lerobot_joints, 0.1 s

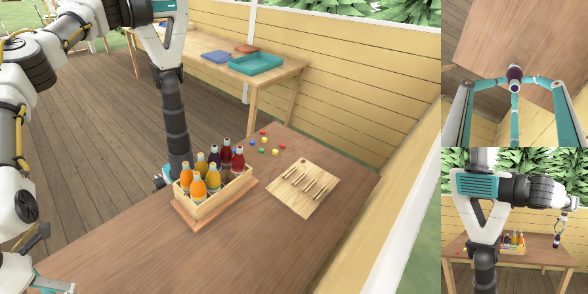R joints 80 43 -92 39 92 -78 -12, 662 -569 192, 0 0 -100, 99 13 0, 37, tips 0 -25 199, 22 12 199, -22 12 199. Torso joints 488. Base. Camera 937 -350 721, -62 44 -66, 57 82 2
{"j1.pos": 79.5, "j2.pos": 43.2, "j3.pos": -92.3, "j4.pos": 39.4, "j5.pos": 92.4, "j6.pos": -77.7, "j7.pos": -11.5, "grip.pos": 21, "thumb_x.pos": 0.0, "thumb_y.pos": -25.1, "thumb_z.pos": 199.1, "index_x.pos": 21.7, "index_y.pos": 12.4, "index_z.pos": 199.4, "middle_x.pos": -21.7, "middle_y.pos": 12.5, "middle_z.pos": 199.1, "t1.pos": 487.9, "forward.pos": 0.0, "left.pos": 0.0, "turn_left.pos": 0.0}

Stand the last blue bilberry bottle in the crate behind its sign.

{"j1.pos": 79.1, "j2.pos": 42.8, "j3.pos": -92.2, "j4.pos": 38.6, "j5.pos": 92.4, "j6.pos": -77.4, "j7.pos": -11.9, "grip.pos": 22, "thumb_x.pos": 0.0, "thumb_y.pos": -25.3, "thumb_z.pos": 199.2, "index_x.pos": 21.1, "index_y.pos": 12.0, "index_z.pos": 199.6, "middle_x.pos": -21.8, "middle_y.pos": 12.5, "middle_z.pos": 199.0, "t1.pos": 487.9, "forward.pos": 0.1, "left.pos": 0.0, "turn_left.pos": 0.0}
